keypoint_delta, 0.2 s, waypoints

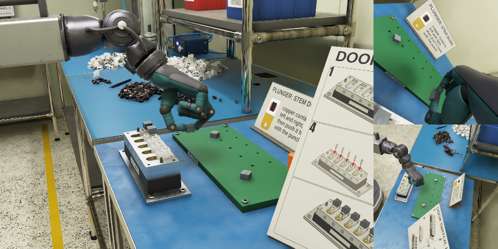R -1 279 733, 8 94 -34, 98 -1 20, 0, tips 18 33 104, 19 61 105, 7 33 76, -8 29 69, -17 31 61. Base. Camera 368, -1 34 94, 100 4 0

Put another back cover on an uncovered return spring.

R451501507506500502505500505t500501499i500496498m500500501r500500499l501500500 B500500500
